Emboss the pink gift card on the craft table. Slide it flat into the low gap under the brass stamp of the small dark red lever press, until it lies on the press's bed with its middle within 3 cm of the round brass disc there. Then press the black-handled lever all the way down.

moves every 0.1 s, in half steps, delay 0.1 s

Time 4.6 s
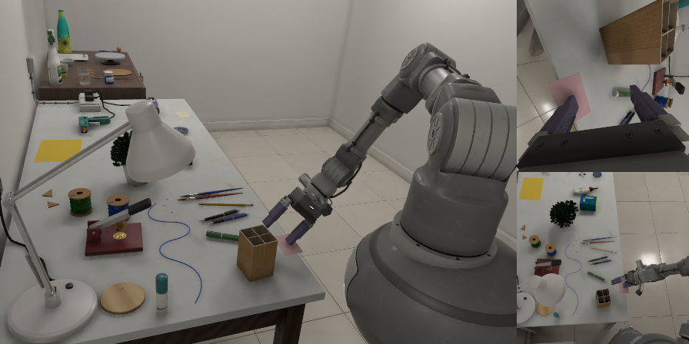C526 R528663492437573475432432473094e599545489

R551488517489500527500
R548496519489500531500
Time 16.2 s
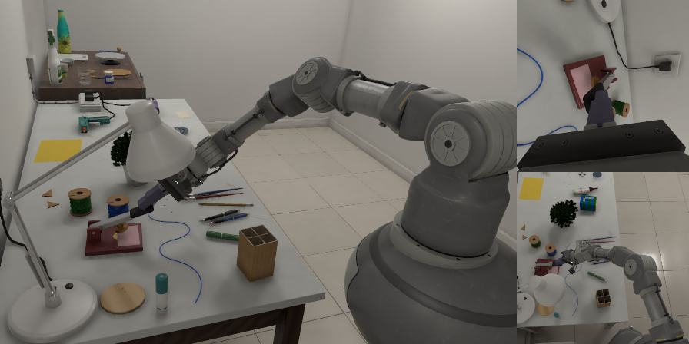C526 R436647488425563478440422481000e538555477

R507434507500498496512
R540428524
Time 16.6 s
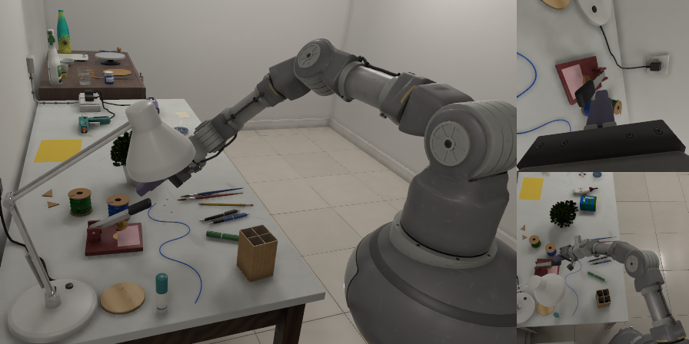C526 R436638489427564478439423481000e539545477

R597474553500500500540
R580482544500498500540
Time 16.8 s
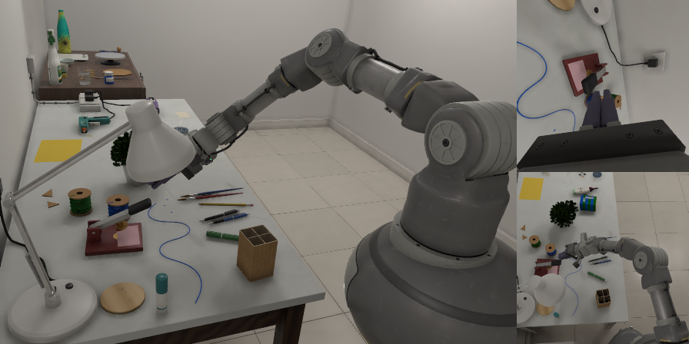C526 R445633494426564478439423481016e546540480

R561488532498498500522
R535494517
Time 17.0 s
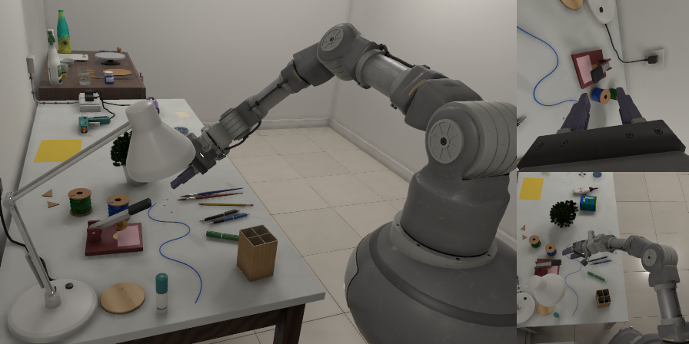C526 R452632499427564478439423481057e551537482

R515498507
hold
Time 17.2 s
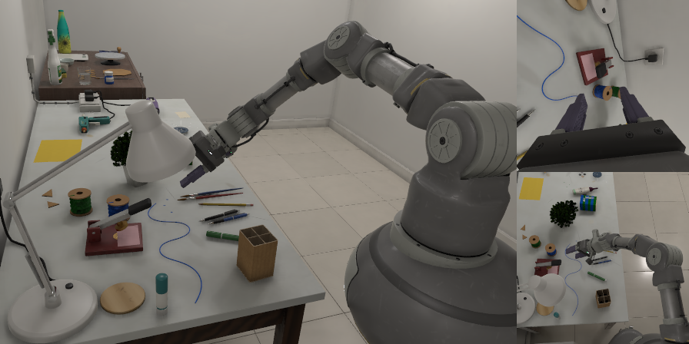C526 R456631501427564477439423481060e554537483

hold
hold
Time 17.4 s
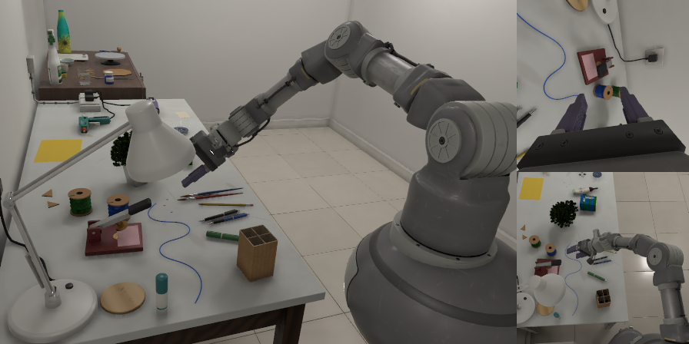C526 R456631501427564477439423481060e554537483

hold
hold
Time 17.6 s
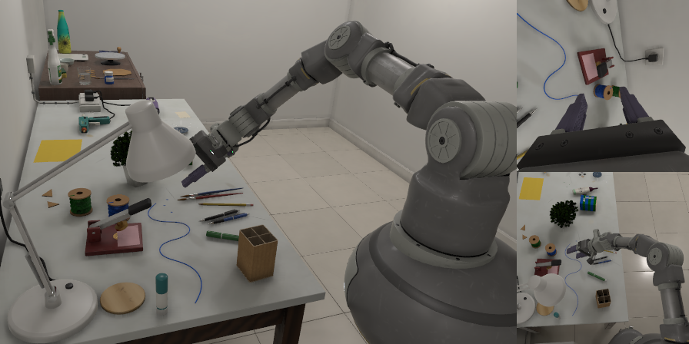C526 R457631501427564477439423481060e554537483

hold
hold
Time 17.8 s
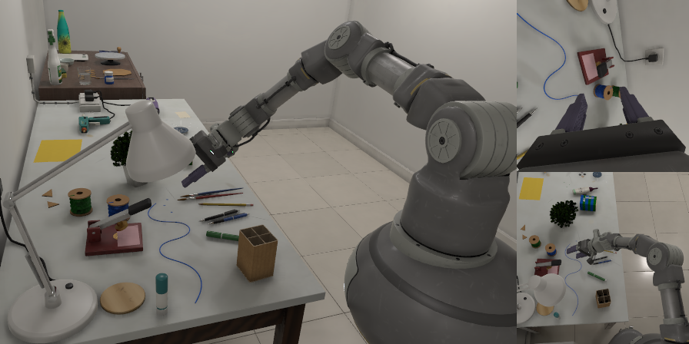C526 R456631501427564477439423481060e554537483

hold
hold
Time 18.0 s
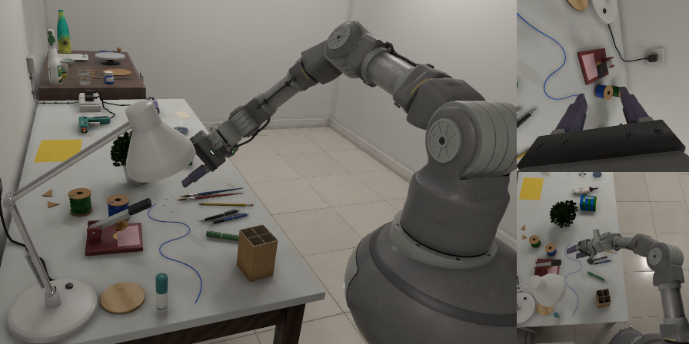C526 R456631501427564477439423481060e554537483

done
